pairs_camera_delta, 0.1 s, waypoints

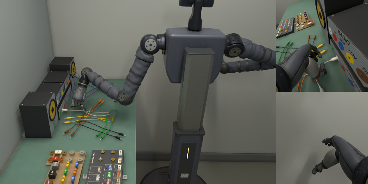R 530 -199 1894, -3 28 96, 0 -96 28, 96, tips 15 -12 123, 21 106 124, 4 106 125, -13 107 122, -28 104 102. L -407 85 1636, -41 76 50, -2 -55 83, 10, tips 16 -29 106, 18 -64 108, 7 -43 70, -10 -41 60, -21 -39 55. Base. Camera 929, 2 -88 -48

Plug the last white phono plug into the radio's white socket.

R: position x=+0 y=+0 z=+0 rotation rx=-0.5 ry=+0.1 rz=-0.2 thumb thumb_x=+0 thumb_y=+0 thumb_z=+0 index index_x=+0 index_y=+0 index_z=+0 middle middle_x=+0 middle_y=+0 middle_z=+0 ring ring_x=+0 ring_y=+0 ring_z=+0 little little_x=+0 little_y=+0 little_z=+0 | L: position x=+17 y=-12 z=+17 rotation rx=-2.1 ry=+20.0 rz=+11.4 grip=+1 thumb thumb_x=+0 thumb_y=+0 thumb_z=+0 index index_x=+0 index_y=+0 index_z=+0 middle middle_x=+0 middle_y=+0 middle_z=+4 ring ring_x=+0 ring_y=+0 ring_z=+5 little little_x=+0 little_y=+0 little_z=+2 | base forward=+0 left=+0 turn_left=+0.0
